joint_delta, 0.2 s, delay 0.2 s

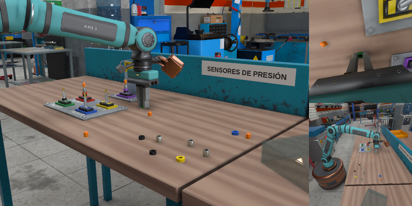R joints -10 28 75 0 77 -14, 914 148 15, 0 0 -100, -40 92 0, 17. Camera 543 -873 296, 36 90 -25, 92 -38 -2

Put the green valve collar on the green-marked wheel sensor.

R500497482500521500483
